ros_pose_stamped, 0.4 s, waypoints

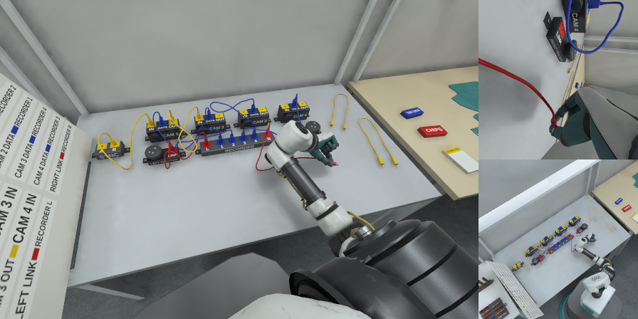R 307 -528 843, -65 -44 -62, 63 -77 -11, 1, tips 15 35 124, 16 57 126, 7 45 64, -10 42 56, -22 42 51. Base. Head -29 50. Camera 88 -41 1403, 52 -31 -80, -48 -88 3
pose: {position: {x: 0.3068, y: -0.5282, z: 0.8429}, orientation: {x: 0.839, y: 0.328, z: -0.423, w: 0.098}}
gripper: {position: 0.0010}
thumb: {thumb_x: 0.0153, thumb_y: 0.0350, thumb_z: 0.1242}
index: {index_x: 0.0159, index_y: 0.0568, index_z: 0.1257}
middle: {middle_x: 0.0067, middle_y: 0.0452, middle_z: 0.0636}
ring: {ring_x: -0.0098, ring_y: 0.0423, ring_z: 0.0561}
little: {little_x: -0.0217, little_y: 0.0419, little_z: 0.0512}
base: {forward: 0.0000, left: 0.0000, turn_left: 0.000}
head: {pan: -0.499, tilt: 0.867}

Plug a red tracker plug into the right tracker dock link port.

pose: {position: {x: 0.3325, y: -0.5576, z: 0.8636}, orientation: {x: 0.813, y: 0.454, z: -0.363, w: -0.024}}
gripper: {position: 0.0004}
thumb: {thumb_x: 0.0169, thumb_y: 0.0489, thumb_z: 0.1198}
index: {index_x: 0.0183, index_y: 0.0432, index_z: 0.1206}
middle: {middle_x: 0.0067, middle_y: 0.0452, middle_z: 0.0626}
ring: {ring_x: -0.0100, ring_y: 0.0421, ring_z: 0.0558}
little: {little_x: -0.0210, little_y: 0.0419, little_z: 0.0518}
